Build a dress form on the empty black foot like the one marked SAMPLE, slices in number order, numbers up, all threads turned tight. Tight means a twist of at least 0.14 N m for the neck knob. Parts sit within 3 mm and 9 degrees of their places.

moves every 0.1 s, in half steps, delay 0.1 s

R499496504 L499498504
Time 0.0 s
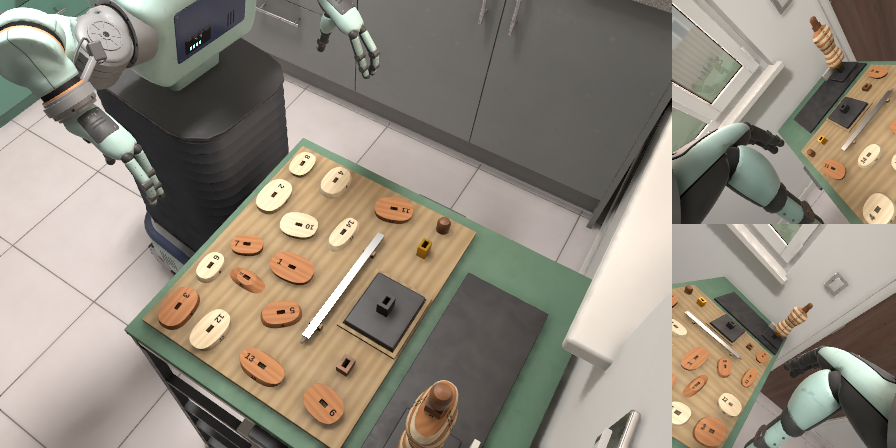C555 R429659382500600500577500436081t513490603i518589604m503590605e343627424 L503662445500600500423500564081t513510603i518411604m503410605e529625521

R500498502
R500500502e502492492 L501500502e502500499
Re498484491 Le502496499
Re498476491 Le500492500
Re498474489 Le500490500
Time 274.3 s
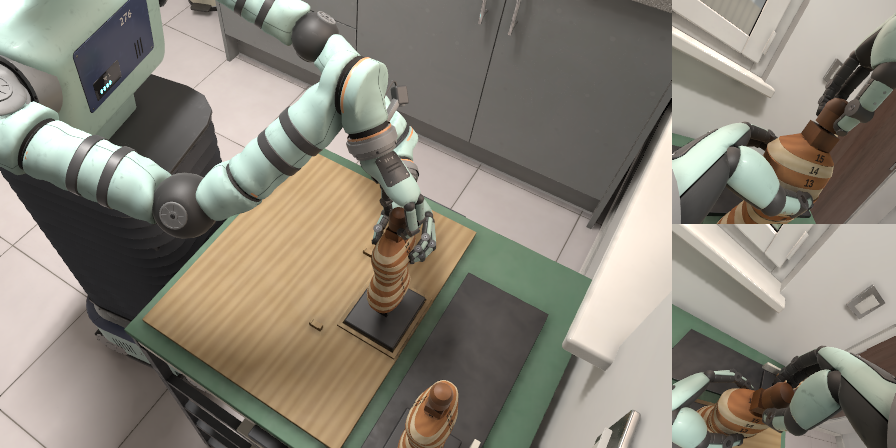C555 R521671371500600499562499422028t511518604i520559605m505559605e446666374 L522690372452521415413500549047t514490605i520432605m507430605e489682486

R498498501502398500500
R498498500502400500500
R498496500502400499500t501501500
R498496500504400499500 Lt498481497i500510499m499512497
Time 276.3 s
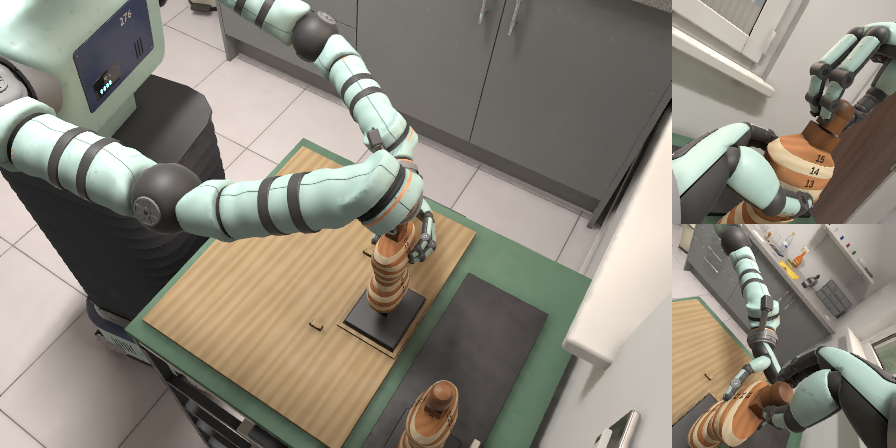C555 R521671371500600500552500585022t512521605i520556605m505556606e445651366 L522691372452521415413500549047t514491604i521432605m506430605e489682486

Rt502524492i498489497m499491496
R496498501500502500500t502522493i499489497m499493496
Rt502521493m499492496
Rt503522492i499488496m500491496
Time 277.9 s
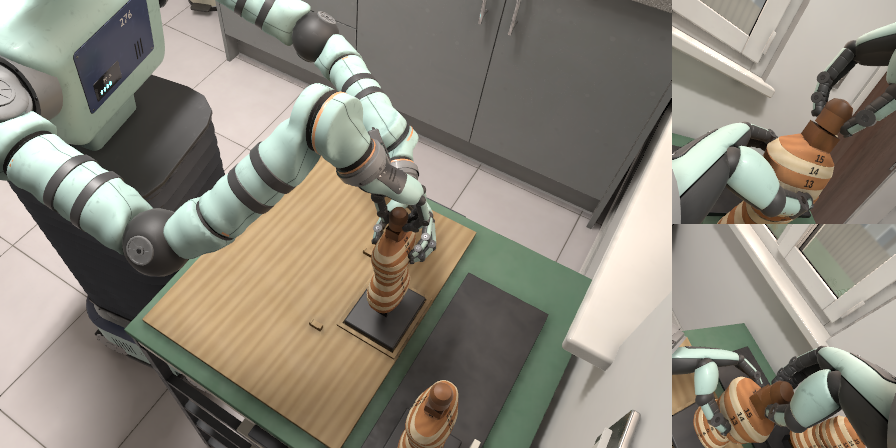C555 R521671371500600500592500462017t511525604i521554605m505554604e439667360 L522690372452521415413500549047t513491604i521432605m506430605e489682487

R500498502500600500500t506524491i497487496m500490496
R498498501500600500500 Lt498483498i498509499
R498498501500600502500i497488496m500491496
R498498501500596502500t506523491
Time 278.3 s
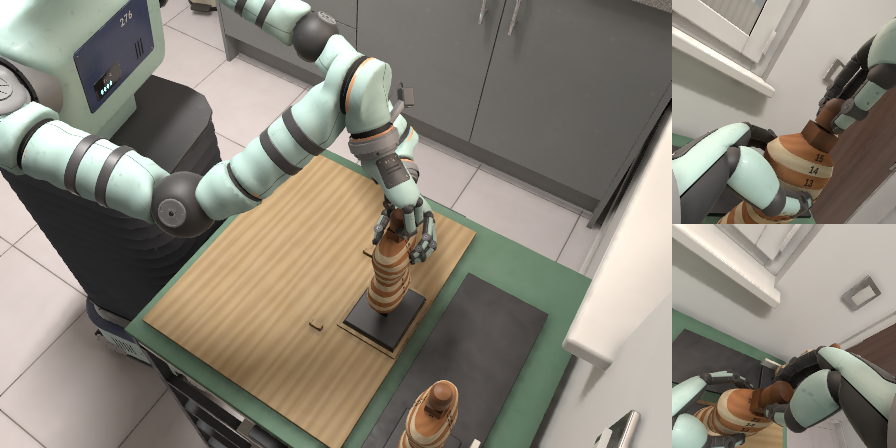C555 R521671371501600501540500408017t511524604i521554605m506554604e447664373 L522690372452521415413500549047t514490604i521431605m506430605e489682486

R495498505498580501500i497489496m499492497 Lt498483497i499511499
R495498505498562501500t506522492 Lt498482497i499512499m500514497
R493498503500534502500 Li499513499
R492498500500510500500
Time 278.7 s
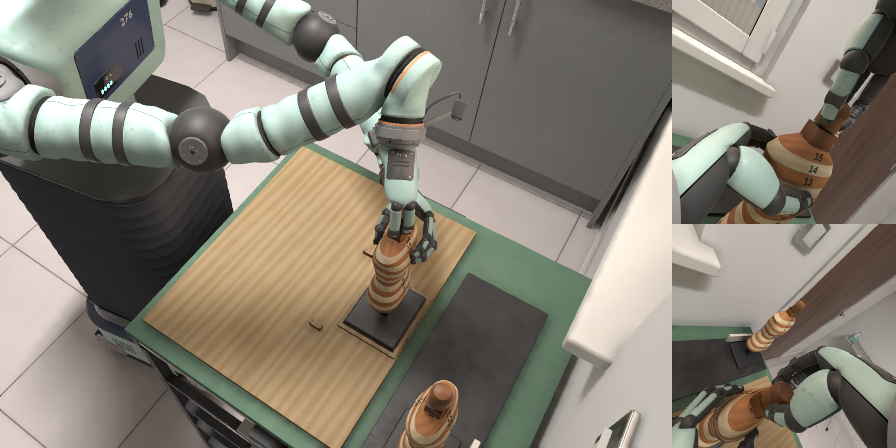C555 R522671371500600500485500401017t511524604i521554605m505554605e453650391 L522690372452521415413500549047t514489604i521431605m506429605e489682486

hold
hold
Rt505517494i498491497m500494497
R493498503500494500500t502506498i499497499m500498499
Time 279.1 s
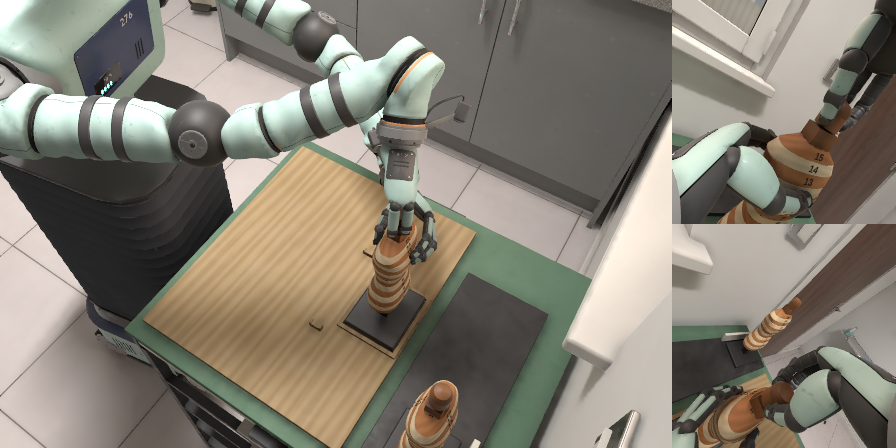C555 R522671371500600500484500401017t512524604i520554605m504554605e453648392 L522691372452521415413500549047t514489604i521431606m507429605e489682486

R493498503500474500500t500499500i500501500m500501500
R492498500501450502500t500499500i500501500m500501500
R492498498501424502500t500499500i500502500m500502500
R492498500502406500500t500499500i500503500m500502500 Li498511498m499513497
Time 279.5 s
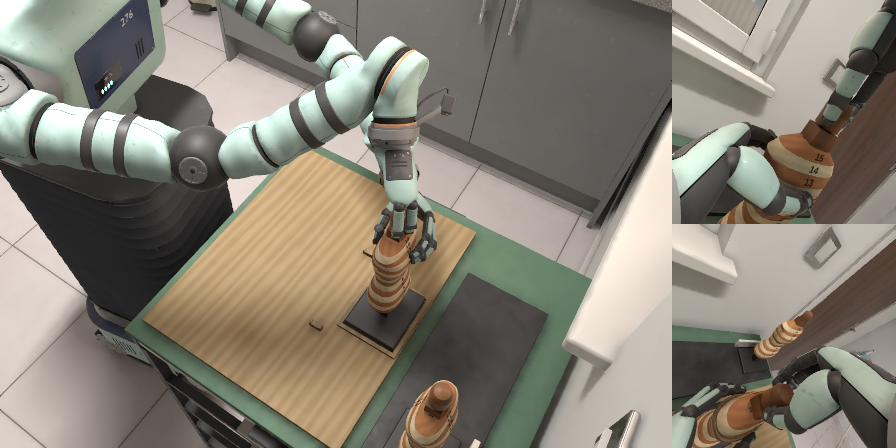C555 R522671371501600500510500401022t511521604i520555605m504556605e452656388 L522691372452521415413500549047t514490604i521432606m507430605e489682487

R491500502501398502500t500496500i500506500m500506500e458530398
R494500501501396502500t501495500m501505500 Lt498482497i498509499m499511498
R496498501501398502500
R496498501502398500500t501499500
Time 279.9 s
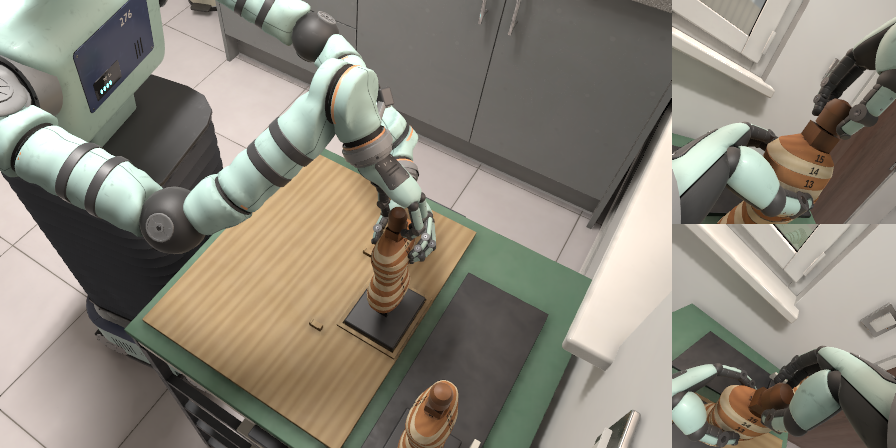C555 R521671371500600499576500435031t512517604i520561605m505561605e444665368 L522690372452521415413500549047t514491604i520432605m506430605e489682487

R498496501502398500500
R498496501502396500500
R496496499502398500500
R496498499502398499500
